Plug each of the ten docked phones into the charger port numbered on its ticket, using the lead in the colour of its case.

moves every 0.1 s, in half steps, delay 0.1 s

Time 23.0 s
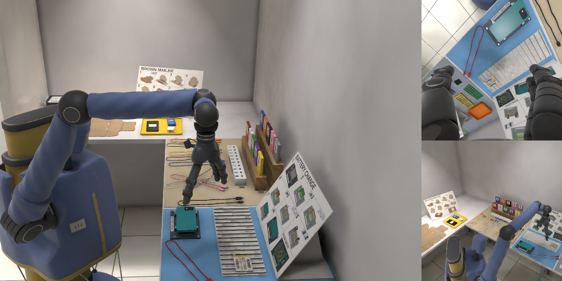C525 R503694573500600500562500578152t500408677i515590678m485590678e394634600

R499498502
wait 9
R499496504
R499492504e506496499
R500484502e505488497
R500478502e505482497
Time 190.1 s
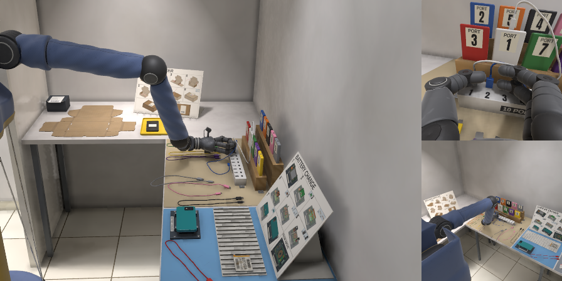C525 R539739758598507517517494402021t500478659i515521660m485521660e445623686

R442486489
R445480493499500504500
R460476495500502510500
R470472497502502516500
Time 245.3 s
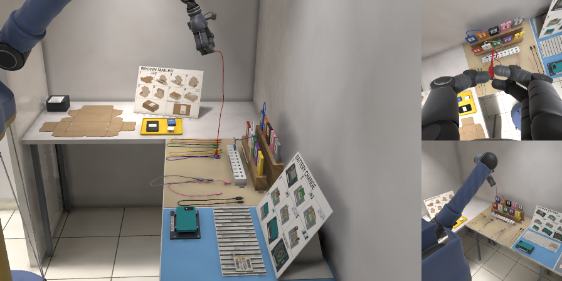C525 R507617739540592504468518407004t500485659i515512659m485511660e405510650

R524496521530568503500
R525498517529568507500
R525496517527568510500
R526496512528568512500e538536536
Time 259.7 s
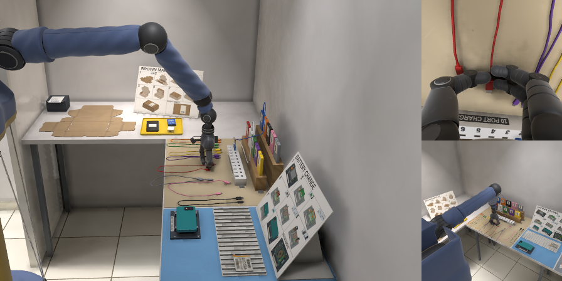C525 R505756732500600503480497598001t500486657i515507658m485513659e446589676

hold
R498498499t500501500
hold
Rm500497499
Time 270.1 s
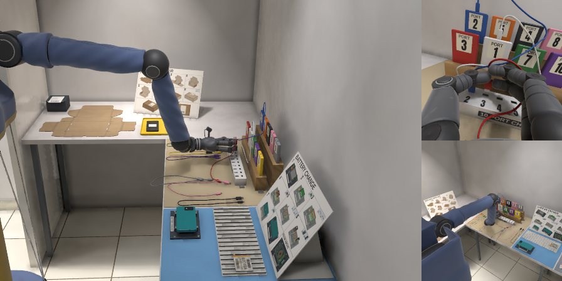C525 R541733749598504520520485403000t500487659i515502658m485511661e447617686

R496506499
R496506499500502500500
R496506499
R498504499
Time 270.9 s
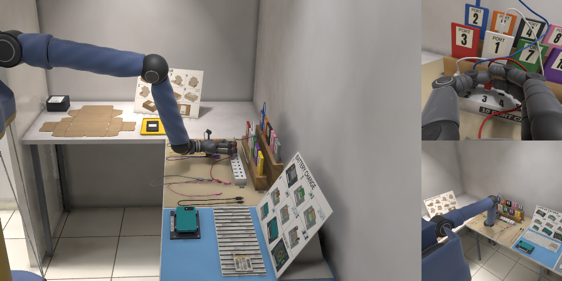C525 R541737750598503518519484403000t500488659i515502658m485512661e447622685

R495512497
R495514497
R495516497
R495516497
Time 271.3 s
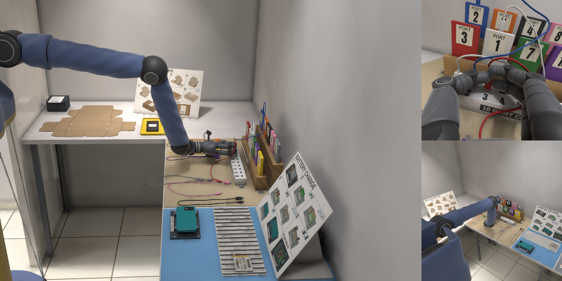C525 R541738750598503518519484403000t500488659i515502658m485512661e446623685

R495516497
R498498499500500500500
hold
R498498499
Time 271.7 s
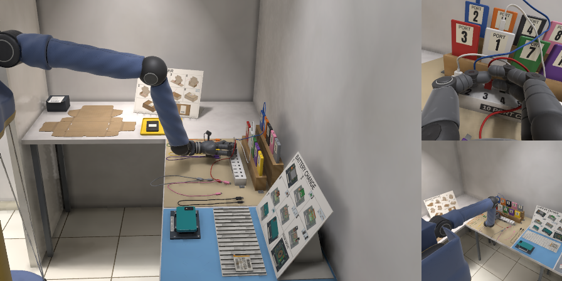C525 R541738750598503518519485403000t500488659i515502658m485512661e446624685

hold
hold
hold
R498496499
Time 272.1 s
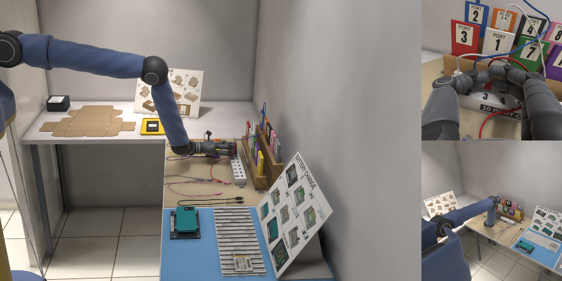C525 R541738750598503518519485403000t500488659i515502658m485512661e446624685

hold
hold
hold
Rt500508495i500498499m500492496
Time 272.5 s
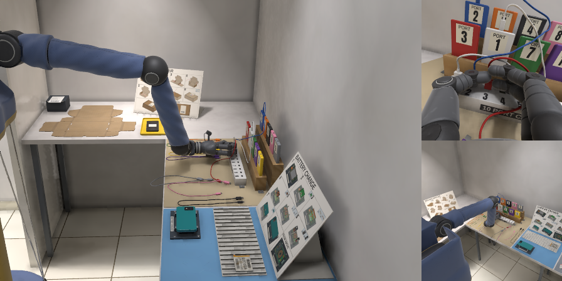C525 R541738750598503518519485403000t500488659i515502658m485512661e446623685

Rt500505496i500501500m500495497
Rt500497499i500510502m500502499
Rt500491500i500517502m500508499
Rt500490500i500516502m500509500
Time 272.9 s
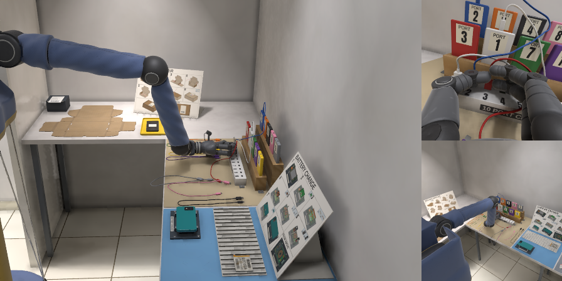C525 R541738750598503518519485403001t500486658i515507659m485513660e446623685

Ri500511501
hold
Ri500501500m500501500
hold
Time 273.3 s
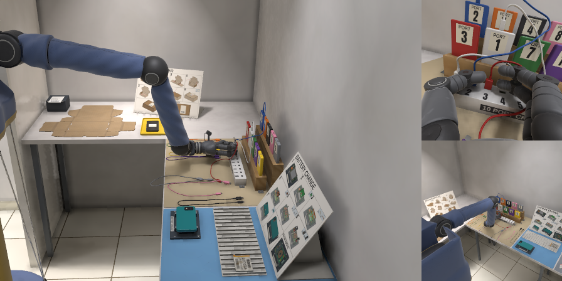C525 R541738750598503518519484403021t500478658i515521660m485521660e446624685

hold
Rt500501500
hold
R495496497
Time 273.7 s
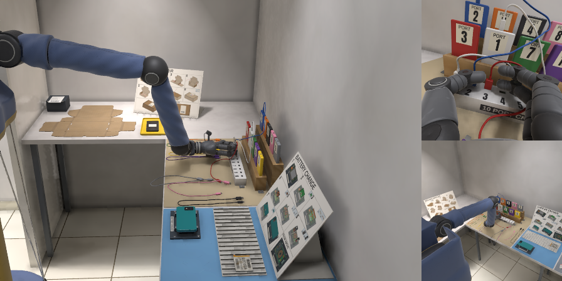C525 R541738750598503518519484403020t500478658i515521660m485521660e446624685

R485494496
R469494493
R451490491
R438486490
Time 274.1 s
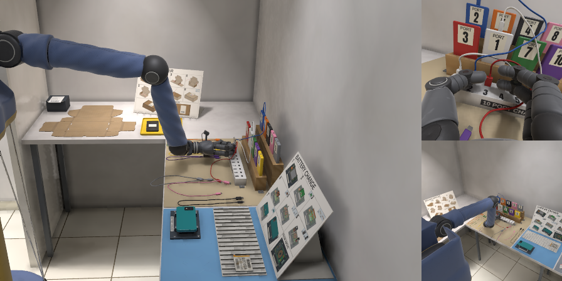C525 R537738749598504518519484403020t500478658i515520660m485521660e447623685

R449482492501500504500
R468480495501500512500
R477476499502502516500
R477476497502504516500
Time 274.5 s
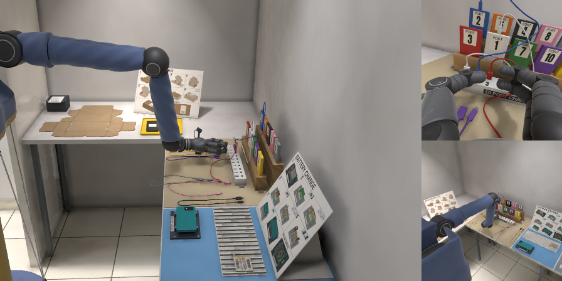C525 R528735747598510518520486403020t500478658i515520660m485521660e447615686

R477476497502504518500
R478476495502504518500
R482476494500504518500
R482478494501504520500
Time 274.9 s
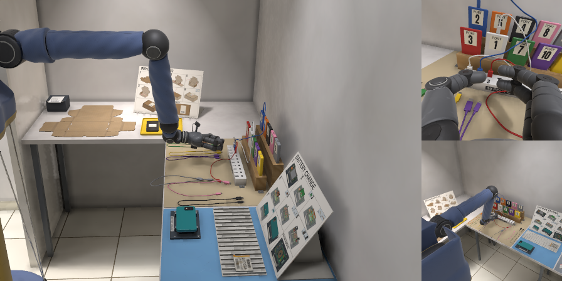C525 R523731747596521517519490402020t500478658i515520660m485521660e447598687

R481476496501504520500e496456491
R480474493506508523500e494454493
R482468484518514531500e492442494
R482464478525522537500e487428489
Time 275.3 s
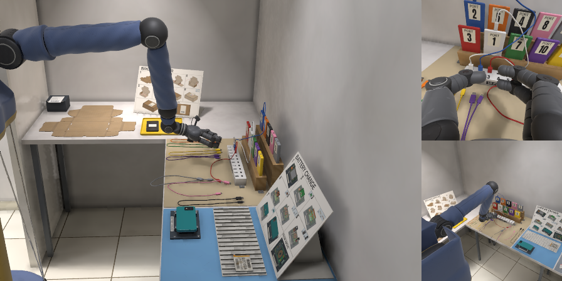C525 R519727746592535514517496401020t500478658i515520660m485521660e446586684

R483462471528524540500
R486466466535530543500
R495476454548546544500
R503488444560560545500
